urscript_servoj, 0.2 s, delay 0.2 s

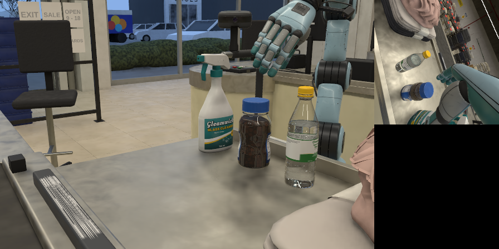R joints 61 -30 11 107 -24 54 -2, 376 -387 243, -37 -21 -91, 50 -87 0, 114, tips 18 -13 147, 25 124 148, 5 125 149, -15 125 144, -34 123 123. Camera 1009 -1073 340, -81 53 -26, 55 83 -1
servoj([1.0628, -0.5163, 0.2000, 1.8673, -0.4190, 0.9370, -0.0266])
rq_move(0)
set_thumb([0.018, -0.013, 0.147])
set_index([0.025, 0.124, 0.148])
set_middle([0.005, 0.125, 0.149])
set_ring([-0.015, 0.125, 0.144])
set_little([-0.034, 0.123, 0.123])

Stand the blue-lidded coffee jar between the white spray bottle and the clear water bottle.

halt
